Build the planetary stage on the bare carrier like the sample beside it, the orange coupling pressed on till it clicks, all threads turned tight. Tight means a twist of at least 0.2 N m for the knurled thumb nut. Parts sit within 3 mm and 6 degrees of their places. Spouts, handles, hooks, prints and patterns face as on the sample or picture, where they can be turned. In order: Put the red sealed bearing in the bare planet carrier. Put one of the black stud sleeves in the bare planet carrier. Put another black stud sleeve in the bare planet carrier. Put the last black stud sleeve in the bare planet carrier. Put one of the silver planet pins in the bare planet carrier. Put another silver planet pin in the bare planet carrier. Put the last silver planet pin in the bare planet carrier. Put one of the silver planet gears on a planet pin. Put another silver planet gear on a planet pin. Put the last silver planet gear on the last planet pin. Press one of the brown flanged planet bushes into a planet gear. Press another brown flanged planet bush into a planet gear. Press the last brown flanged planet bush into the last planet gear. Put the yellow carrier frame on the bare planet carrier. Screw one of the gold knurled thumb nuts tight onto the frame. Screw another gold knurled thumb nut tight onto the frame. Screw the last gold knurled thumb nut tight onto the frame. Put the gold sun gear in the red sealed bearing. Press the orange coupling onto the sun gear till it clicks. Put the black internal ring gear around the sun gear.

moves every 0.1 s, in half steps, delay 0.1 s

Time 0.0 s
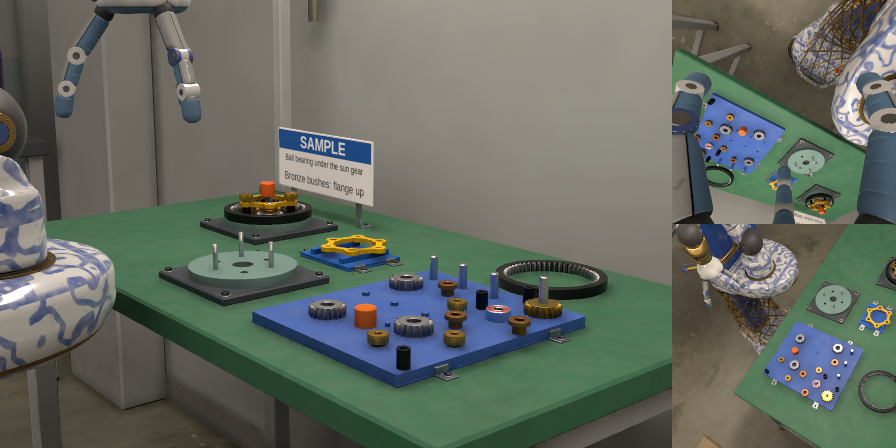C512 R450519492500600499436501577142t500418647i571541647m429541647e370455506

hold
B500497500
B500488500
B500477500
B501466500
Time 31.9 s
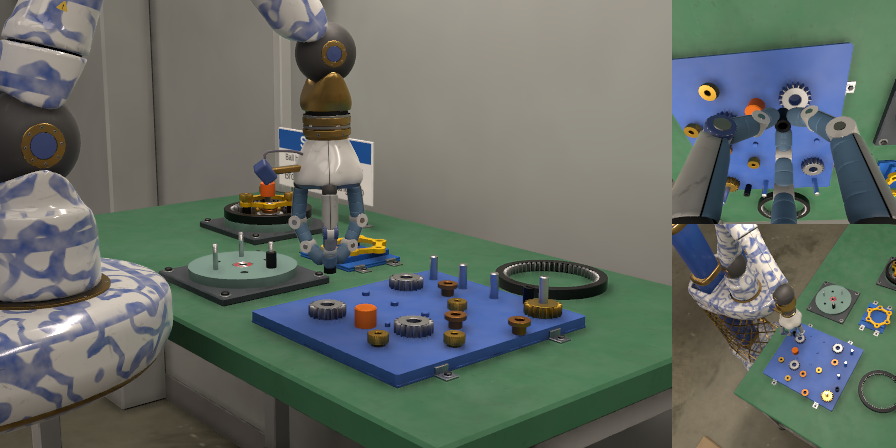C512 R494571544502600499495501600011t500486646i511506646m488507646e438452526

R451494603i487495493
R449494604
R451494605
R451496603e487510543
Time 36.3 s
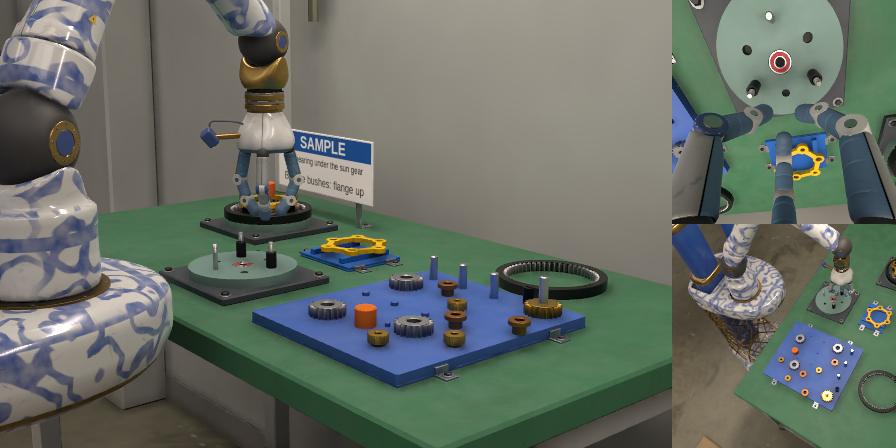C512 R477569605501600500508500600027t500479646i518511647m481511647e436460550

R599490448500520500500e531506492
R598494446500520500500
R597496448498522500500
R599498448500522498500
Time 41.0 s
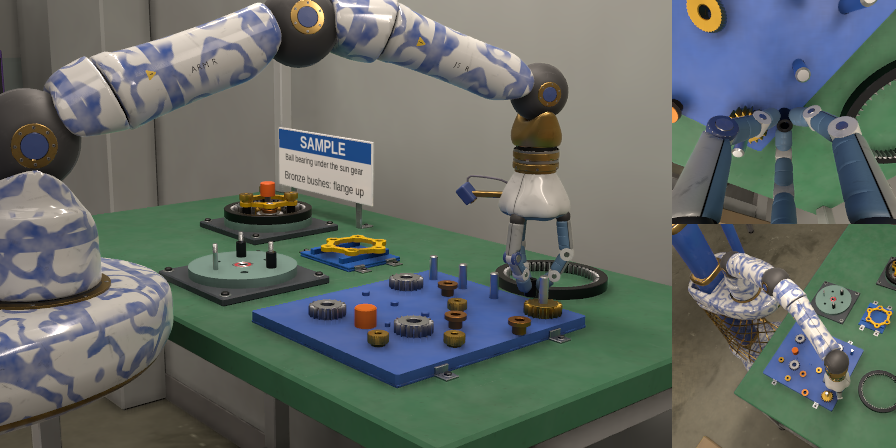C512 R563583558501600500571499571011t500487646i512507647m488507646e486500540

R426452525500490500500e441416523
R410464529500490500500t500509496i488492493m511494494
R401472532500490502500t500510495i486491492m512493493
R397478533500490502500t500511495
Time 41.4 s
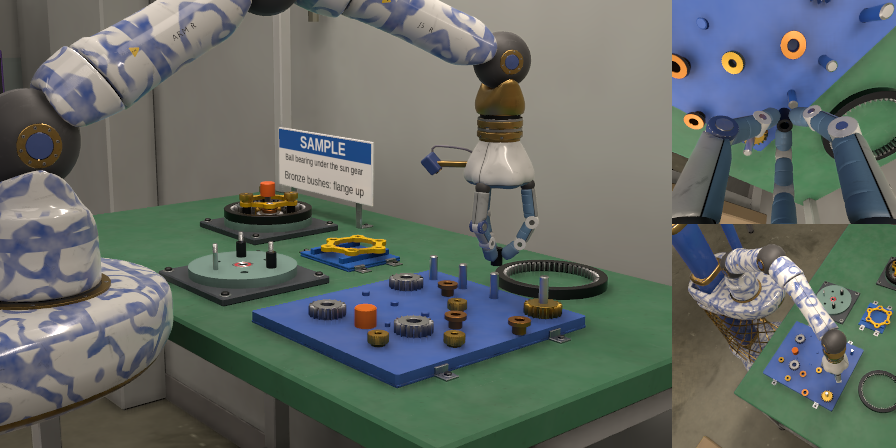C512 R547573563502600501565499576011t500487646i512507647m488507646e471479544

R397484533498492502500
R397486531498492502500
R397488533500490502500
R397490533500490502500
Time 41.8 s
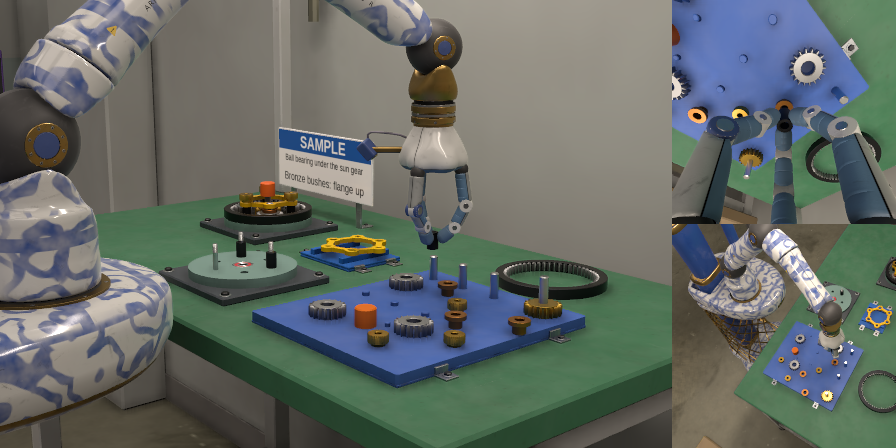C512 R529570569502600500561499579011t500487646i512507647m488506646e460470545

R397492533500490502500
R397494533498490502500
R399496532498490502500
R399496534500492502500
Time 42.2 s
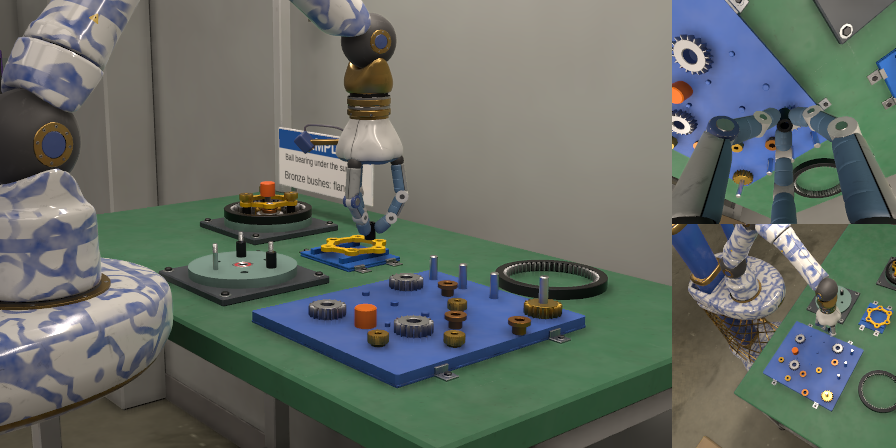C512 R507569576502600500555499584011t500487646i512507647m488506646e447461544

R399498534500492502500t500509495i488492493m510494494
R397500533500490502500t500510495i487492492m512493493
R397500531500490502500t500509495i488492493m510494494
R397502531500490502500t500508496i489493494m509495495
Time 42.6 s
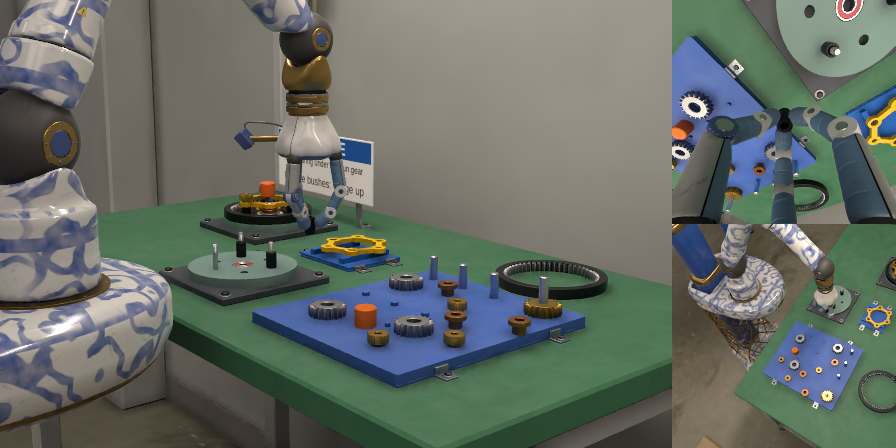C512 R486568583501600500549499587011t500487646i512507647m488506646e436456542

R399504532500492502500
R401506532500490502500
R416508528500490502500t500507497i490493495m509496496
R435510522500490500500
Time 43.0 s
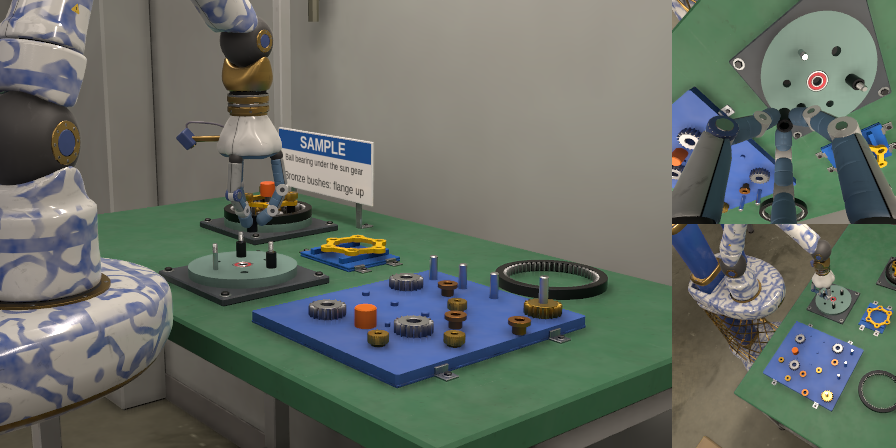C512 R465569590501600500543500590011t500487646i512507647m488506646e428453540

R454512514500492500500
R467512510500492502500
R483508506500494502500
hold
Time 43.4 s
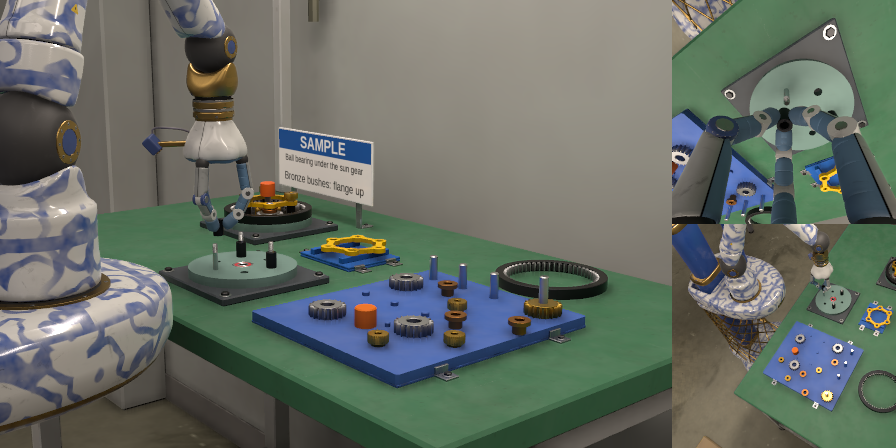C512 R454572593501600500538500593011t500487646i512507647m488507646e425453541

R500500500
hold
hold
R500504498
R500508498502500502500
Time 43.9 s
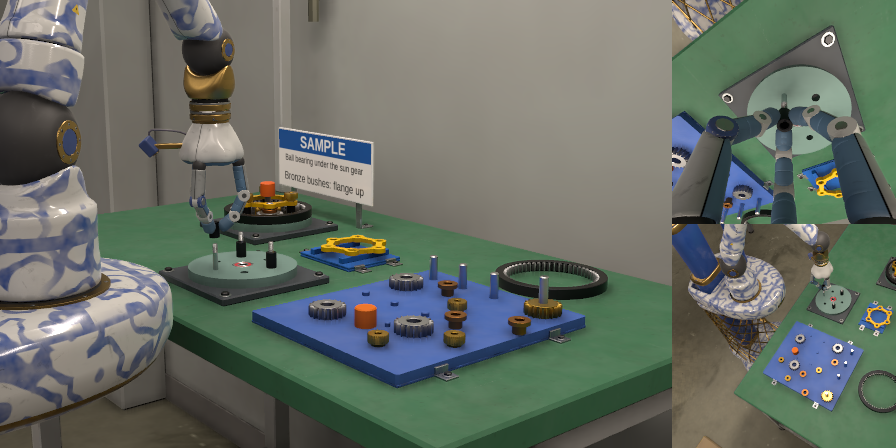C512 R453572594501600500536500593011t500487646i512507647m488507646e425454542

R500512500i489494494m508495495
R500516500
R500518500
R500522500
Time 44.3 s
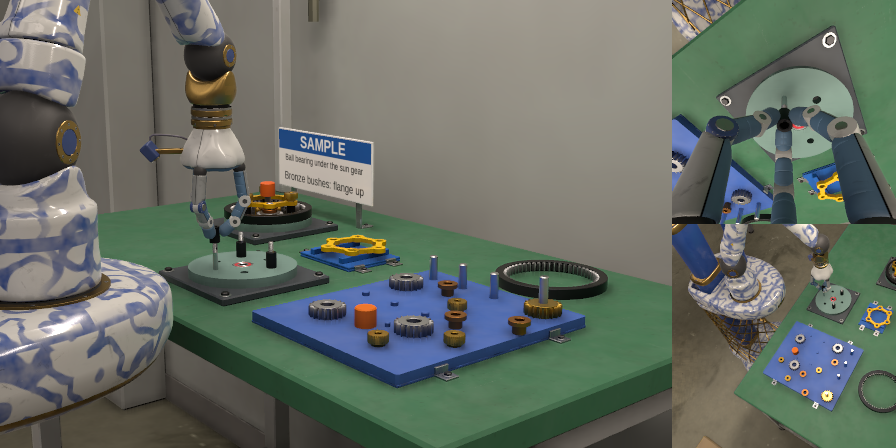C512 R453575594500600500536500593011t500487646i512507647m488506646e426455544

R500526500e499510522
R500530500
R500528500
R500522498
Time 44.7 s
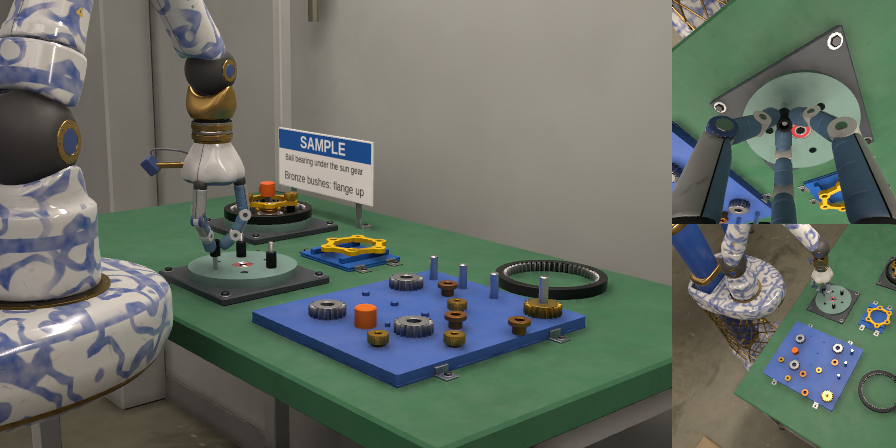C512 R453580594500600500536500593011t500487646i512507647m488506646e426456547

R500516498
R500512500
hold
hold
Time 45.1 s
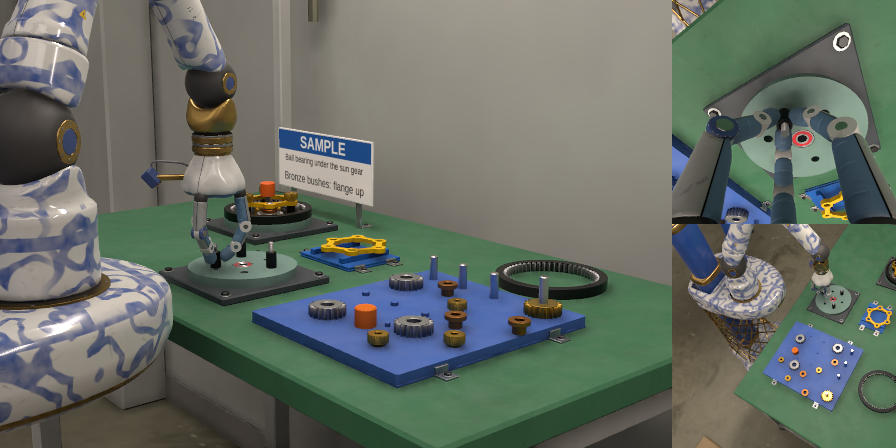C512 R453584594500600500536500593011t500487646i512508647m488506646e427458550

hold
Rt500504498i495496497m504498498
R500498500t500499500i499500500m501500500
R500492500i501500500m499500500
R500486500t500499500i501501500m499501500
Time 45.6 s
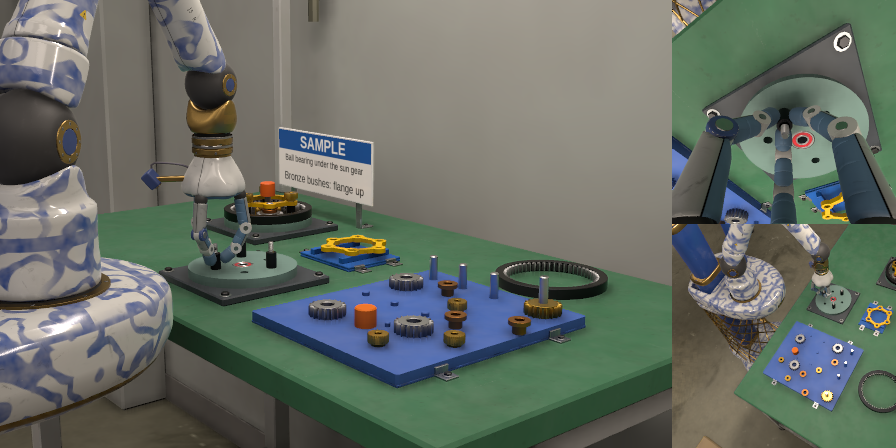C512 R453584594500600500536500593012t500486647i512508647m487507646e427458550

R504468499t500498500i502501500m498501500
R514450500t500497500i502501500m498501500
R545444498t500496500i504502500m497502500
R577450496i503501499
